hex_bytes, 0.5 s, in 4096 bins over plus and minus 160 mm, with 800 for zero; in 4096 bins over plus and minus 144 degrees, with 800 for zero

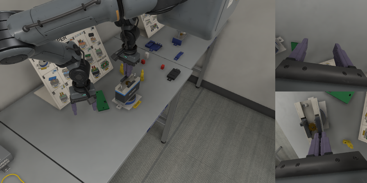R 10 701 859, 0 100 0, -84 0 55, 7. L -164 735 640, 0 100 0, -93 0 -38, 70. Base. Camera 858, 6 69 72, 100 -8 0

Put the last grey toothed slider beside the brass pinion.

8017EC8318048017F5FFF80080080080080080040C800800800
